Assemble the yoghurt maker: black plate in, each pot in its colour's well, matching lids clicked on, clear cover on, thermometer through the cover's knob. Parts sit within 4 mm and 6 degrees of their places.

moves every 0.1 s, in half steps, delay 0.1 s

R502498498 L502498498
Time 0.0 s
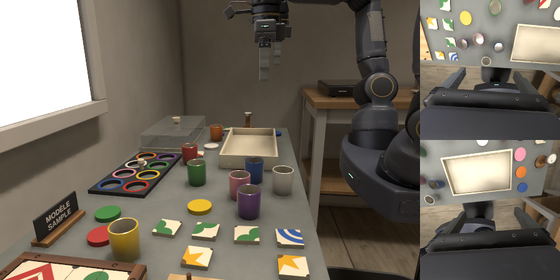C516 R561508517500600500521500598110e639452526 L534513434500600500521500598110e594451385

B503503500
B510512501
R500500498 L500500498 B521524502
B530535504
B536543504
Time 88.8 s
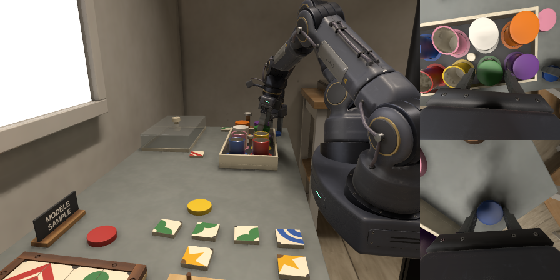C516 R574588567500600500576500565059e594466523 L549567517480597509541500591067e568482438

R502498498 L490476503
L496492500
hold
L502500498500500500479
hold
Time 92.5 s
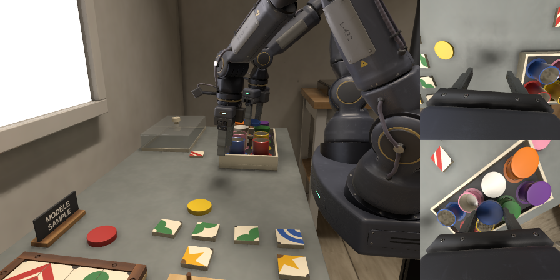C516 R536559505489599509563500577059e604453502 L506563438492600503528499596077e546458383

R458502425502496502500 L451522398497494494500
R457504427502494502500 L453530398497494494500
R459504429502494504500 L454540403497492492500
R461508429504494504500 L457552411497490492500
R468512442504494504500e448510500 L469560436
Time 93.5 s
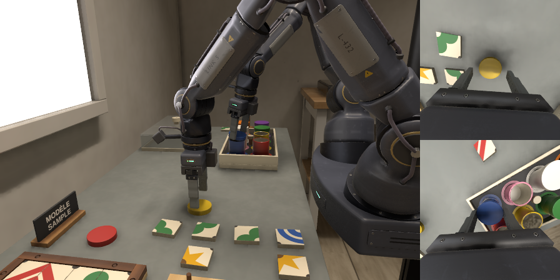C516 R522563481485598511558500582059e585456502 L491581408500600500521500598077e533466373

L502500500
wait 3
L502498500
R502500500
L502498502
hold
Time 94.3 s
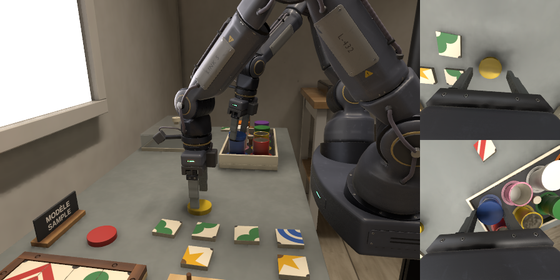C516 R522564481485598511558500582059e585456502 L491581409500600500521500598077e533466374

R502498500
hold
R502502500 L502508498
R502508498 L502522498
R502510500 L502532500
R498508502 L502532500
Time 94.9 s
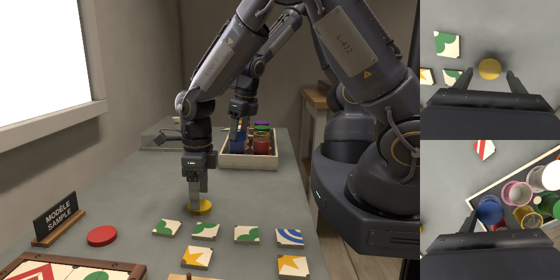C516 R522565481485598511558500582059e584456502 L491584409500600500521500598077e531468375

R498506504498500496500 L502524500500500500478
R498506502493500489500
R500508500490500485500
R502510498488500483500
R504508498490500485510
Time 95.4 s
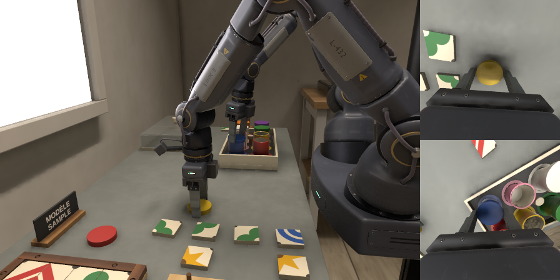C516 R521567482493600506558499582059e579458504 L491588409500600500521500598059e530469376

R504504498495500491508
R502502498498500498500
L502500498500500500495
hold
hold
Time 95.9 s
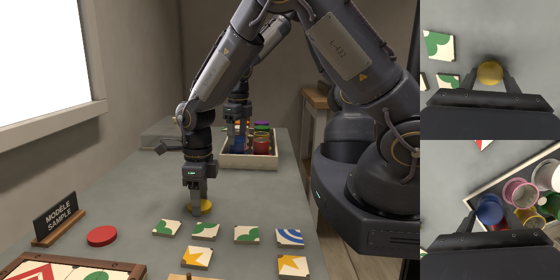C516 R522568481498600502557500582067e578459505 L491588409500600500521500598059e530469376

R502490500
R502474500
R502470500
R500484498
hold
hold
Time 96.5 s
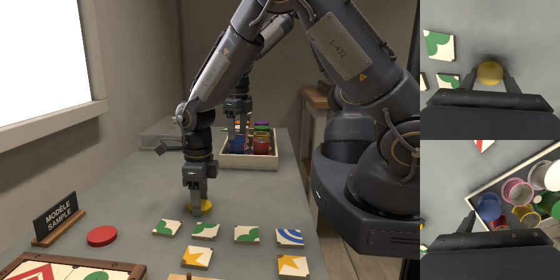C516 R522564482498600502557499582067e581458505 L491588409500600500521500598059e530469376

hold
R502500500500500500479
hold
hold
R502498498
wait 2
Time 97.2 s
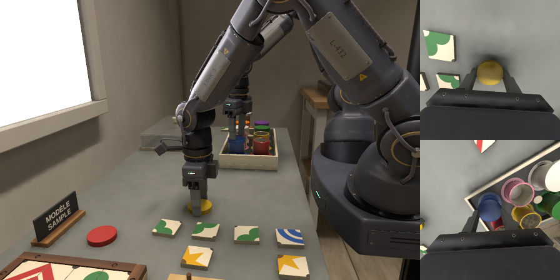C516 R522564482498600502558499582046e581458505 L491588409500600500521500598059e530469376

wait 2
R502512500 L500488500
R502524500 L502472502
R502526498 L507450511
R502528500 L516434522500500502500
R502528500500500500500 L526432541502502504500
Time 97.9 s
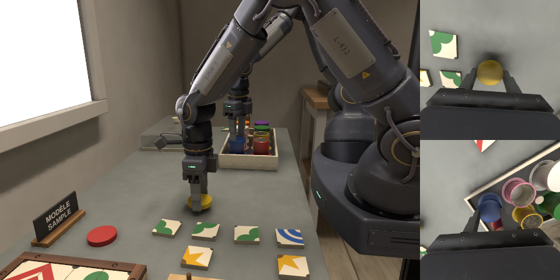C516 R522565482498600502557500582046e579459505 L492581410500600500521500598059e534465375

R502526500 L536440558502506504500
R502512500 L543450571502508504500
R502496502500502500531 L546458577502506504500
R503488510500506500500 L548466578501506506500
R505480525500510502500 L550470578501506506500
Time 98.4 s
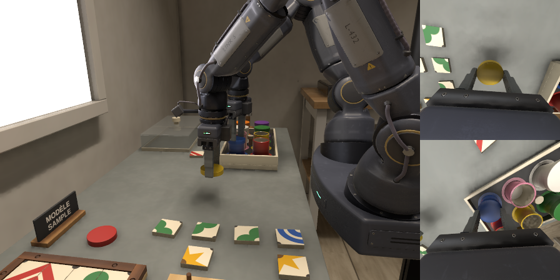C516 R521565482498600502558499581046e580459505 L502568426496600501525500597059e544459380

R510478559500516502500 L554474580502506504500
R512480594500522500500 L554480582502506504500e514498538
R512486612500522500500 L552486580502504504500
R512490616500520500500 L552486582504504504500
R512492618500516500500 L552488580
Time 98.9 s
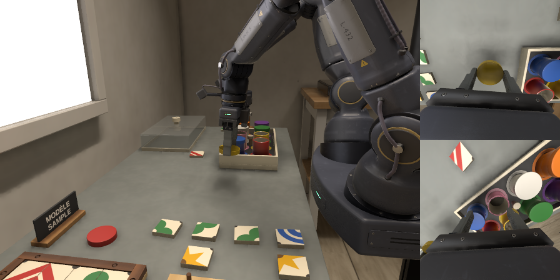C516 R524561502498600502570500571077e589457508 L515562447492600502530500595059e549458390

R514496618500514498500 L552490580502504502500
R514498618500514500500 L552492580502504502500
R514500618500516500500 L552492582502504504500
R514502618500516500500 L552494580502504504500
R512508616500518498500 L552494580502504504500
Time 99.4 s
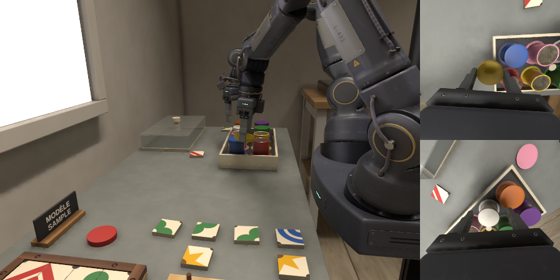C516 R527560533499600501579500561077e590460513 L528560468489599504533500594059e554460404

R512516616500520500500e481532542 L552496580502504502500
R512528612500522500500e479538548 L554496580502504502500
R511548604500522500500 L554498580
R509564587500518500500 L548500576502502502500
R506574559500512500500 L538512558502502502500
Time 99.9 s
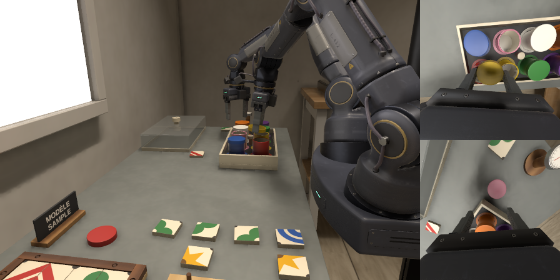C516 R530569562500600500589500546077e584470525 L541559489487599505536500593059e561466419

R503566530502504500500 L526522537502502502500
R503542508 L512520515502502502500
R502516500 L504510502
hold
hold
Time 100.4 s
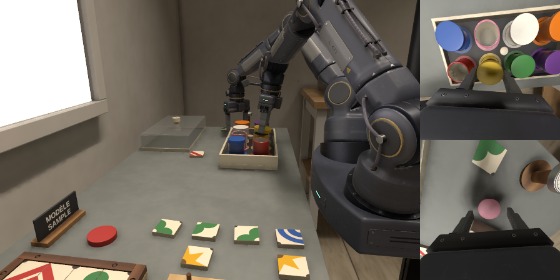C516 R530581568500600500590500543077e581475529 L546563497486599506537500593059e563469424

R500498498
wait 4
R500496496
hold
hold
hold
R502514496 L500506496
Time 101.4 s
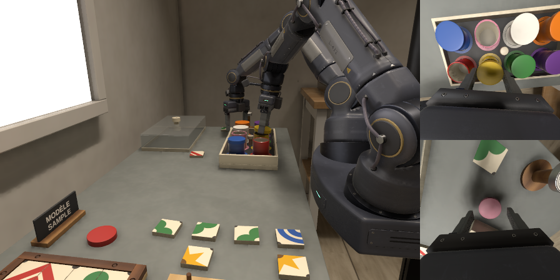C516 R530580568500600500590500543077e581475529 L546563497486599506537500593059e563469424

R500530496 L500510496
R500534498 L496512500
R500528498500500500478 L494508501
R502514498 L496506500497500492500
L500506498494500483500
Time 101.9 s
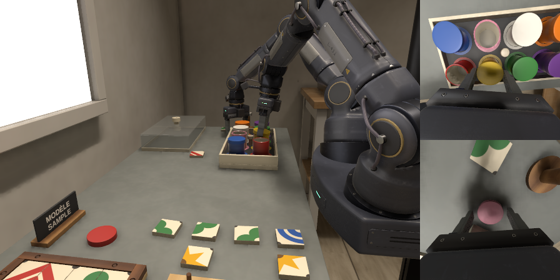C516 R530587568500600500590500543077e578479531 L545566497487599505537500593059e561471425

L502508498492500479500
L504508496492500481510
R502498498 L504504496495500487508
hold
hold
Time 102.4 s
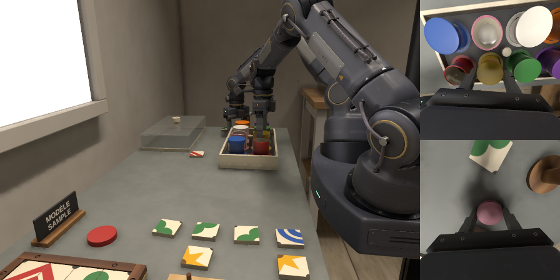C516 R530587568500600500590500543059e578479531 L545568497500600500537500593064e555475426

R502498498500500500495
hold
R500498498 L500496498
L500482498
L500470500
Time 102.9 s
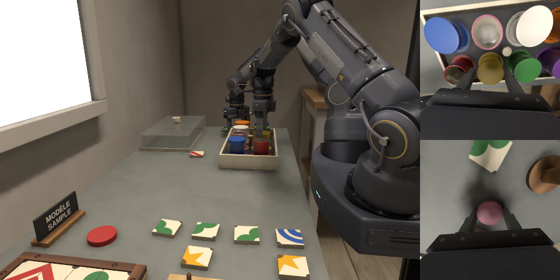C516 R530587568500600500590500543059e578479531 L545567497500600500537500593067e555475426

L502476500
L502492498
hold
L500502498500500500479
hold
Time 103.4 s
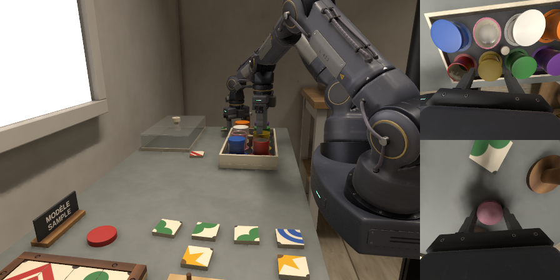C516 R530587568500600500590500543059e578479531 L545564497500600500537500593067e556474425

hold
hold
hold
hold
hold
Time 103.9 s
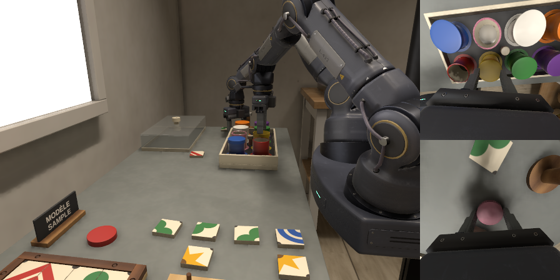C516 R530587568500600500590500543059e578479531 L545564497500600500537500593046e556474426

hold
R502490498 L502514496
R502478498 L502528496
R500458496 L500532496
R499444494 L500538496
R499430490 L500540496
R499424486 L500536496
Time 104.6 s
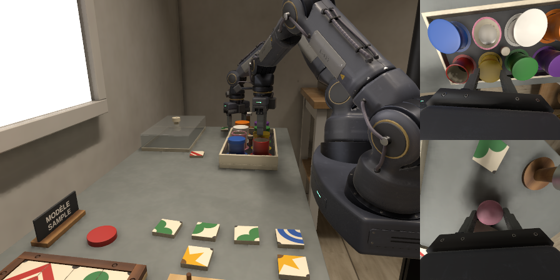C516 R530579567500600500590500543059e581474527 L545565497500600500537500593046e555475426

R499420474 L500518496
R498428460500498500500 L501498494498500500531
R498440443504492502500 L493486487500500500500
R499454432506486505500 L482478476
R499470419506484505500 L461476452
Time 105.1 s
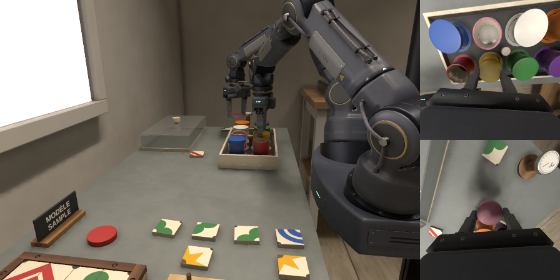C516 R529562558499600502589500546059e589463517 L544564496500600499537500593050e555473424

R499488417504486502500 L443480432500498500500
R497498415504488502500 L428486418
R497500413504490502500 L425490416
R497498415502492502500 L425494414e461484435
R497500415502492502500 L425496414
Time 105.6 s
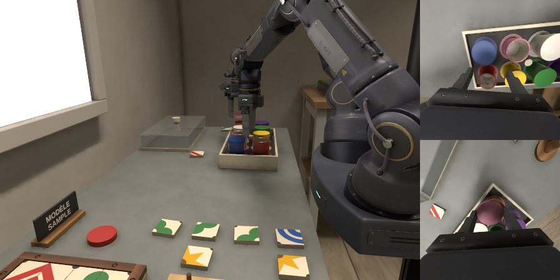C516 R528559537496600505583500556059e593458510 L528560478500600500537500593077e547467409

R497500417502490502500 L427498416
R497502415504490502500 L427498414
R497502415504488502500 L425500412
R497504417504488502500 L427500414500498500500
R497506419504486504500e496498496 L427500416
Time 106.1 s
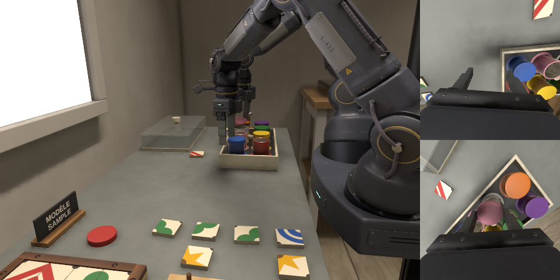C516 R527560516493599508578500563059e594455506 L508560456500600500537500593077e540465394

R498508423506482505500e492500497 L425500416
R498510441506482505500 L425502414
R498510462504486502500 L423502413
R500508482502492502500 L425504414
R501506492 L425506414
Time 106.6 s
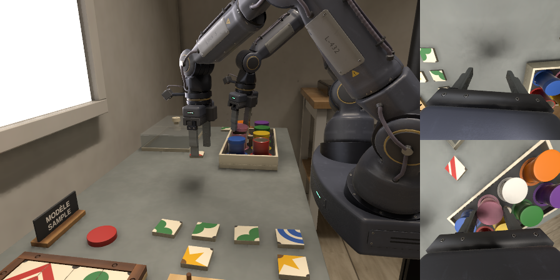C516 R526562502489599511569500572059e593455505 L490561437501600500536500593077e535466384

L429506416500498502500
L427508416
L425510414
L427512416
L425514414
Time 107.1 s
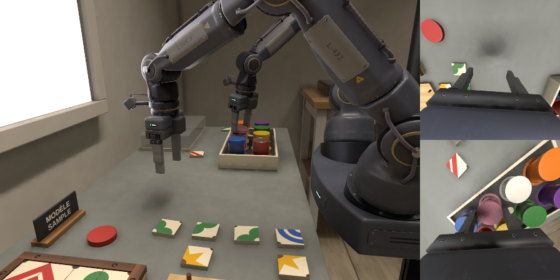C516 R526563501489599511568500573059e592455505 L469563413500600500535500594077e527472373

L426516418
L426522418
L430526420500498500500
L432538420
L437546427500498502500
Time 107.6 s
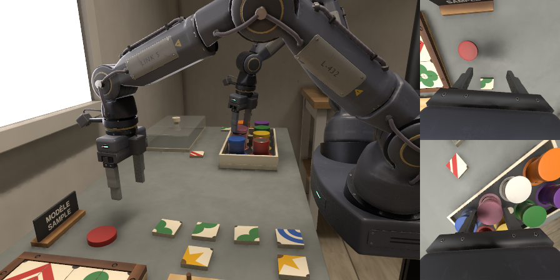C516 R526563501489599511568500573059e593455505 L449569392501600500534500594077e517484367

L453552447
L472552465
L488536485
L496514496
hold
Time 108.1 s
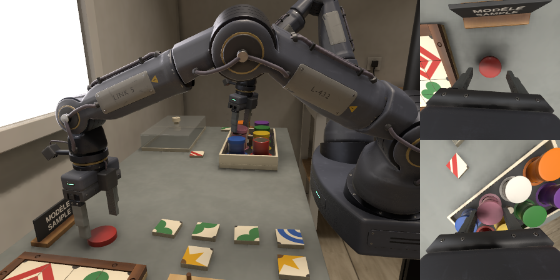C516 R526563501489599511568500573059e593455505 L440581382500600500534500594077e512493365

hold
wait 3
R502500500 L504498502
hold
hold
hold
